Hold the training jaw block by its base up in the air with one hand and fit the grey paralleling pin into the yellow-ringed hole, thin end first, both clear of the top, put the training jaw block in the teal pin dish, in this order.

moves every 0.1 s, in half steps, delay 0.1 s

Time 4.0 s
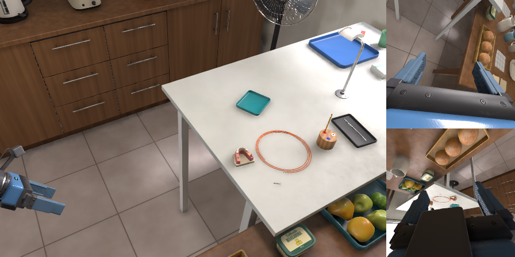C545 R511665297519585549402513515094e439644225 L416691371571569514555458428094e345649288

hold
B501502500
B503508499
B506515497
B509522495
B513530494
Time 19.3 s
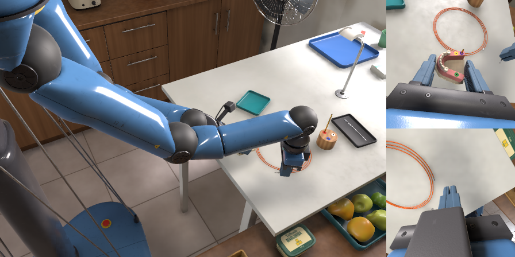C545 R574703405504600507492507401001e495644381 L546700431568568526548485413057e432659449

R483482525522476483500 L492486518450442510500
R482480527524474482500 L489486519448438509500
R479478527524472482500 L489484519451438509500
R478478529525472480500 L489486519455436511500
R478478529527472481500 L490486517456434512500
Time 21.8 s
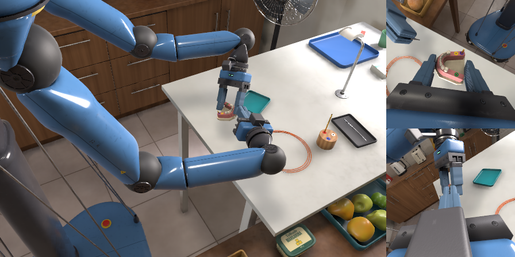C545 R540671441478515596596523518001e474659372 L533685453482577439421526556057e465636476

R478482515519480488500 L496496511489470531500
R479482513517482487500 L497496510489474526500
R480486511516482488500 L498494508491478523500
R481488512513484489500 L497496505493482519500
R481492517512488491500 L498498503494486515500
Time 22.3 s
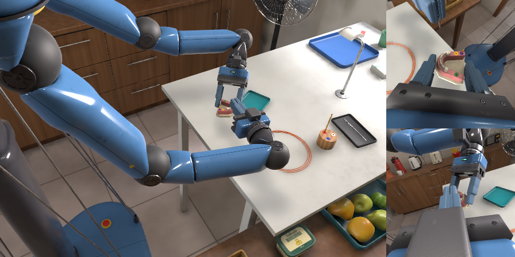C545 R534666445461503592592506539001e479657374 L532684456480565427405506531057e467631482

R482500522507492495500 L498498503496490511500
R485508526504494498500 L499498502498494508500
R487510522501498498500
R490512517
R492512514
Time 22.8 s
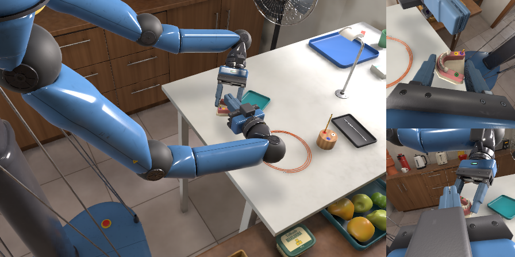C545 R530668451456500590590500544001e480656378 L532684457480561424403499524057e468629483

R494510510
R496510507
R498508503
hold
hold
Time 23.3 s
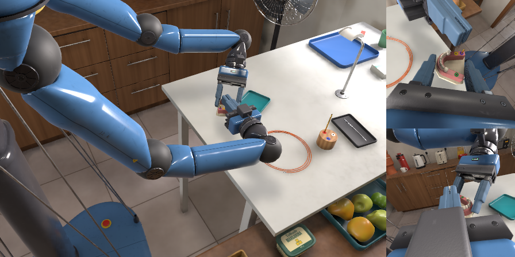C545 R529670453456500590590500544001e479656379 L532684456480562424403500525057e468629483

hold
hold
hold
R498498499 L497498501
hold
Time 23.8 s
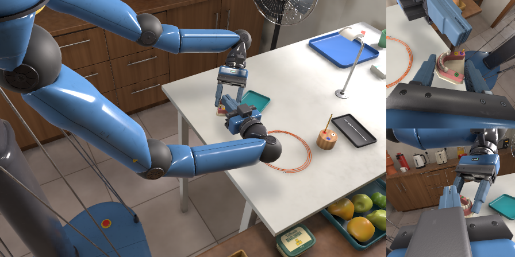C545 R529670453456500590590500544001e479656379 L532684456480562424403500525057e468629483

hold
hold
R499508502
R499514502
R499514502
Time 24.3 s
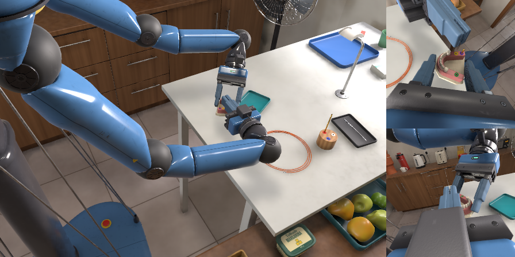C545 R529671453456500590590500544001e479656379 L532684457480562424403500525057e468630483

R497510501
R498506499
R500504500
R500502500
R498502499
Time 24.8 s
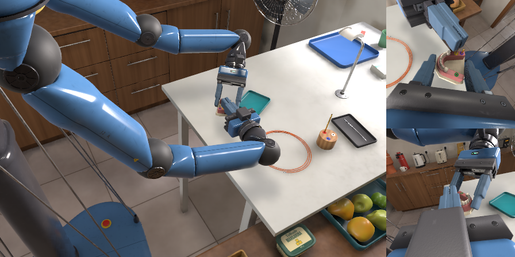C545 R529674453456500590590500544001e480655379 L532684457480562424403500525057e468630483

R498504499
R500504500
R500504500
L500498500
hold
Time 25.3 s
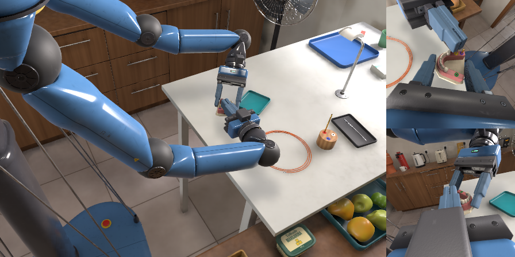C545 R529675453456500590590500544001e480655379 L532684457480562424403500525057e468630483

R498500499
hold
hold
R500502500
R500504500
R500504500
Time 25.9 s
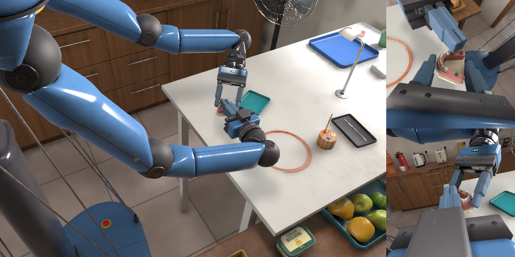C545 R529675453456500590590500544001e480655379 L532684456480562424403500525057e468630483

R498504499
R498502499
hold
hold
R500500500500500500512
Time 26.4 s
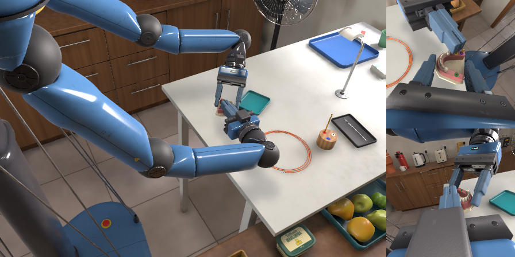C545 R529676453456500590590500544001e480655379 L532684456480562424403500525057e468630483

hold
hold
hold
R500498496
R510494478
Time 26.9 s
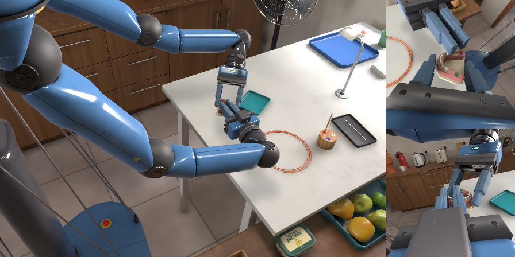C545 R529676453456500590590500544013e481655379 L532684457480562424403500524057e468630483

R521488457
R530480436
R534476430 L502500501500498500500
R529476438 L512502512500486500500
R520482454500500500540 L523506525500470500500
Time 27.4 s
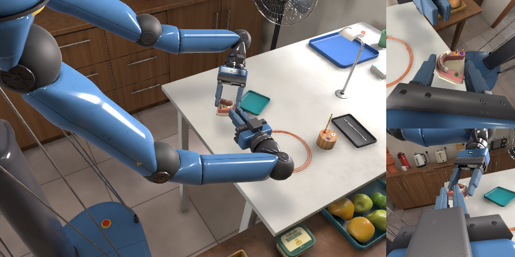C545 R536672438457500590590500543013e484653374 L533684457482562423403500523057e468630483

R510490478500500500540 L533512538500456500500
R502496497500498500540 L541516549498446499500
R497498501500498500540 L547516555499440497500
R497500501500500500540 L550516557501438498500
R498500499500500500540 L550518557500438500500
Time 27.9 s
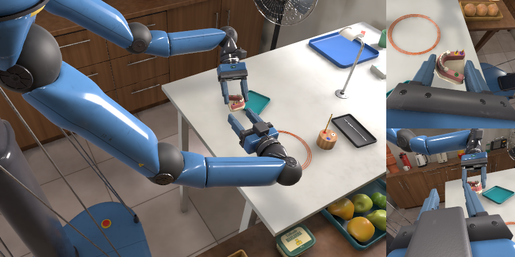C545 R538670434456500590590500544057e487652372 L544688469519561424403500475057e459639488

R501498498500500500529 L549518559500438500500
L548516560501438498500
L545516561501438498500
R497500501 L542516559500442500500
L539516555500446500500
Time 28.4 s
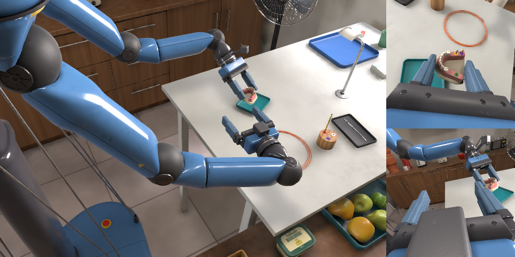C545 R538670434456500590590500544094e487652372 L557693486558561447433499426057e449647488

L534520550501452498500
L527528541501460498500
L517536526502474501500
L509540512502486501500
L504534505
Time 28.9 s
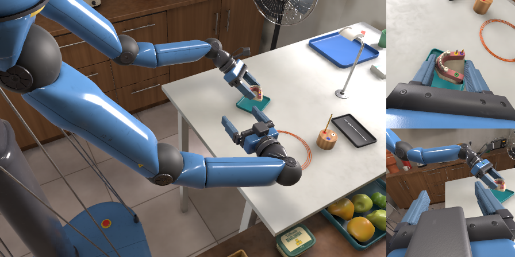C545 R538670434456500590590500544094e486652372 L564701497573562471463500407057e448649486

L499524502
L497512501
L498504499
hold
hold
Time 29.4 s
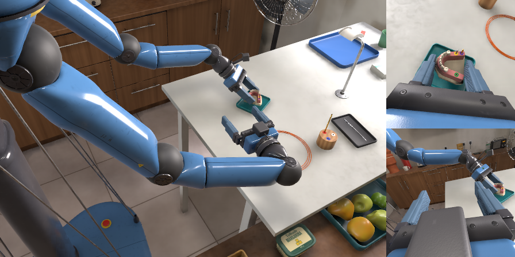C545 R538670434456500590590501544094e486652372 L564706497574562472464500407057e449648487

hold
L500498500
hold
L503498499
hold
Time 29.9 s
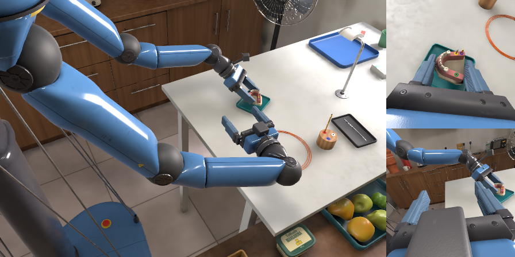C545 R538670434456500590590501544094e486652372 L564706497573562472464500407057e449648487

L500498500
hold
hold
L497508505
L494518510501498498500
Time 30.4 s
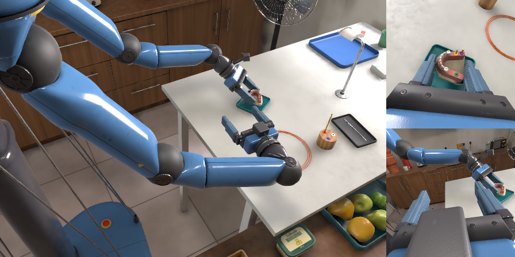C545 R538670434456500590590501544094e486652372 L565706497574562472464500407057e450647487

L495520509
L498518503500498500500
L499512502
L498510499
hold
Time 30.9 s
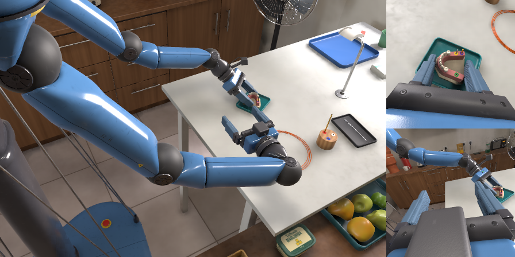C545 R538670434456500590590501544094e486652372 L564711499574561473465500406057e450646488

hold
hold
hold
hold
L497502501
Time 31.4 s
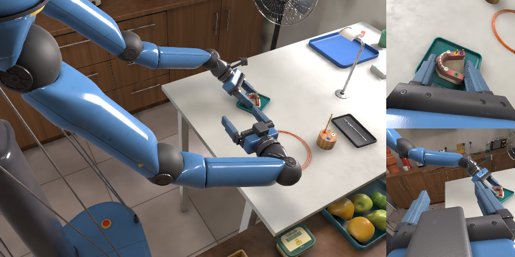C545 R538670434456500590590501544094e486652372 L564711499574561473466500406057e451646488

hold
hold
hold
L500502500500500500510
L500502500500500500507
hold
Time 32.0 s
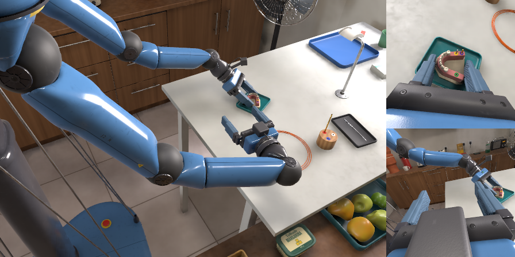C545 R538670434456500590590500544094e486652372 L564711499574561473466500406057e451646488

hold
hold
hold
L497486501
L495462501
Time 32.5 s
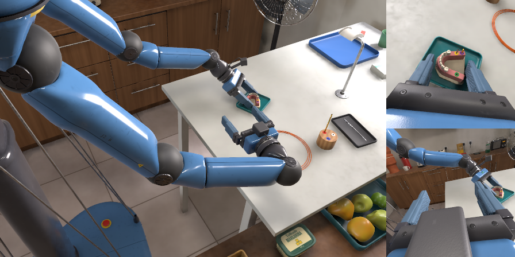C545 R538670434456500590590500544094e486652372 L564712499574561473466500406064e451646488

L483444506
L461436515
L453442517500500500530
L460454514
L473472510
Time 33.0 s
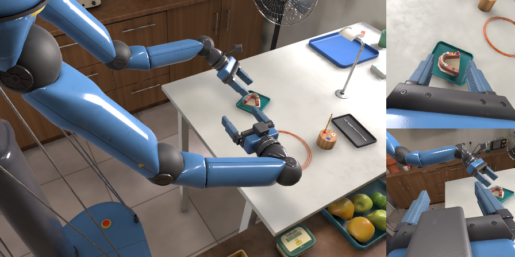C545 R538670434456500590590500544094e487652372 L557698501574561473466501406064e440654485

L489490503
hold
hold
hold
hold
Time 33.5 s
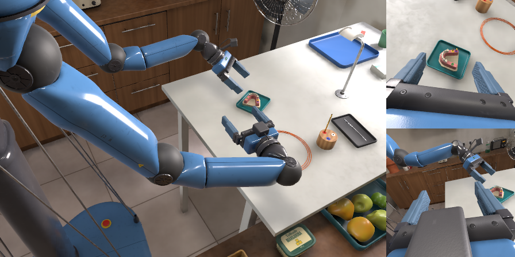C545 R538670434456500590590501544094e486652372 L553694503574561473466500406094e437656485

hold
hold
hold
hold
hold
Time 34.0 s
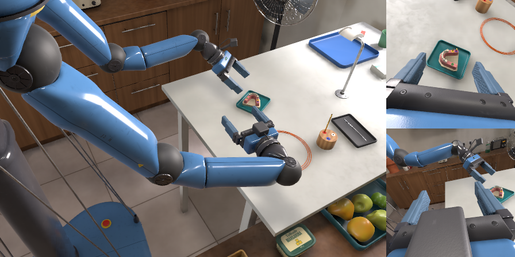C545 R538670434456500590590501544094e486652372 L553694503574561473466500406094e437656485

hold
hold
hold
hold
hold
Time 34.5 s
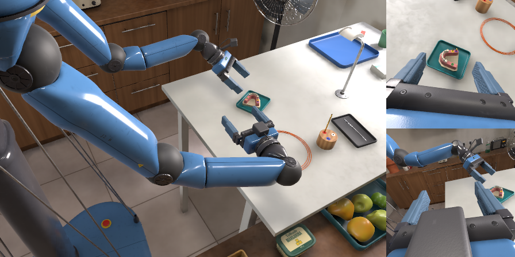C545 R538670434456500590590500544094e486652372 L553694503574561473466500406094e437656485

done
